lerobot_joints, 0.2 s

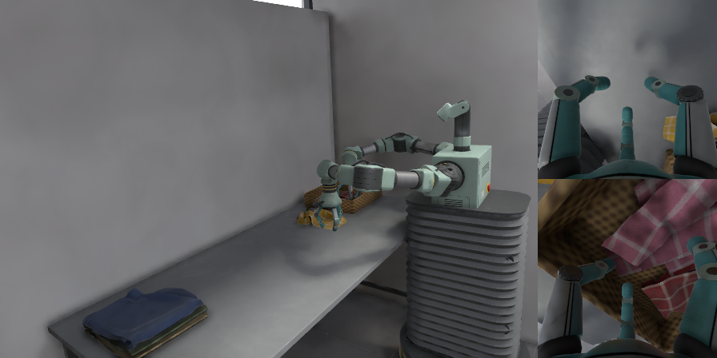R joints 101 20 -113 65 -100 92 -100, 620 -159 842, 0 0 -100, 39 -92 0, 82, tips 0 -29 146, 78 45 141, -25 15 147. L joints 122 66 -122 108 -110 101 27, 437 391 894, 0 0 -100, 94 34 0, 56, tips 0 36 147, 31 -18 146, -31 -18 147. Torso joints 254. Base. Camera -352 1747 1492, 61 -75 -24, -78 -61 -8
{"right_j1.pos": 100.6, "right_j2.pos": 20.3, "right_j3.pos": -112.6, "right_j4.pos": 64.8, "right_j5.pos": -100.1, "right_j6.pos": 92.0, "right_j7.pos": -99.9, "right_grip.pos": 58, "right_thumb_x.pos": 0.0, "right_thumb_y.pos": -28.6, "right_thumb_z.pos": 146.4, "right_index_x.pos": 78.1, "right_index_y.pos": 45.0, "right_index_z.pos": 141.1, "right_middle_x.pos": -24.9, "right_middle_y.pos": 14.6, "right_middle_z.pos": 146.5, "left_j1.pos": 121.6, "left_j2.pos": 65.6, "left_j3.pos": -121.7, "left_j4.pos": 108.1, "left_j5.pos": -110.1, "left_j6.pos": 100.8, "left_j7.pos": 27.3, "left_grip.pos": 39, "left_thumb_x.pos": 0.0, "left_thumb_y.pos": 36.0, "left_thumb_z.pos": 146.6, "left_index_x.pos": 31.4, "left_index_y.pos": -18.0, "left_index_z.pos": 146.4, "left_middle_x.pos": -31.1, "left_middle_y.pos": -18.0, "left_middle_z.pos": 146.9, "t1.pos": 254.0, "forward.pos": 0.0, "left.pos": 0.0, "turn_left.pos": 0.0}

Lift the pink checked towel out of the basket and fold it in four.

{"right_j1.pos": 100.6, "right_j2.pos": 20.3, "right_j3.pos": -112.6, "right_j4.pos": 64.8, "right_j5.pos": -100.2, "right_j6.pos": 92.0, "right_j7.pos": -99.9, "right_grip.pos": 61, "right_thumb_x.pos": 0.0, "right_thumb_y.pos": -28.8, "right_thumb_z.pos": 146.4, "right_index_x.pos": 84.1, "right_index_y.pos": 49.0, "right_index_z.pos": 138.1, "right_middle_x.pos": -25.0, "right_middle_y.pos": 14.9, "right_middle_z.pos": 146.2, "left_j1.pos": 121.7, "left_j2.pos": 65.6, "left_j3.pos": -121.7, "left_j4.pos": 108.1, "left_j5.pos": -110.1, "left_j6.pos": 100.9, "left_j7.pos": 27.3, "left_grip.pos": 39, "left_thumb_x.pos": 0.0, "left_thumb_y.pos": 36.0, "left_thumb_z.pos": 146.6, "left_index_x.pos": 31.4, "left_index_y.pos": -18.1, "left_index_z.pos": 146.3, "left_middle_x.pos": -31.1, "left_middle_y.pos": -17.9, "left_middle_z.pos": 147.0, "t1.pos": 254.0, "forward.pos": 0.0, "left.pos": 0.0, "turn_left.pos": 0.0}
